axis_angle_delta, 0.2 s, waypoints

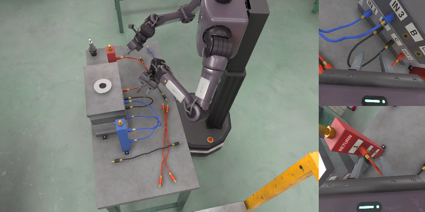R 532 -50 211, 63 13 -77, -34 -84 -42, 38. L 424 172 119, 43 34 -84, 84 -51 22, 38. Base. Camera 300 1027 1348, 1 -53 -85, -100 -5 1

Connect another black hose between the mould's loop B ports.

right position: -0.8 -0.2 0.1; rotation: -0.29 0.19 -0.94 5.3
left position: -1.5 0.7 0.1; rotation: 0.13 0.22 0.97 7.2
base: 0.0 0.0 0.0
